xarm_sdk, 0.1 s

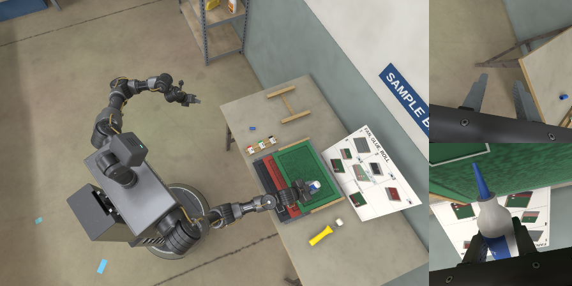R 705 -481 874, 86 -31 -41, 33 94 -2, 36. L 569 329 875, 56 -10 -82, 45 -80 41, 40. Base. Camera 156 -376 2161, 23 30 -92, 75 -66 -3
right.set_servo_cartesian([704.6, -481.1, 874.5, -177.6, 65.7, 162.8])
right.set_gripper_position(275)
left.set_servo_cartesian([569.4, 328.6, 875.0, 153.7, -23.6, 40.7])
left.set_gripper_position(307)
base.move(0.0, 0.0, 0.0)

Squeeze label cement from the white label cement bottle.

right.set_servo_cartesian([705.5, -480.5, 865.3, -177.6, 65.7, 163.3])
right.set_gripper_position(0)
left.set_servo_cartesian([569.4, 328.8, 874.9, 153.7, -23.6, 40.8])
base.move(-0.2, 0.0, 0.0)
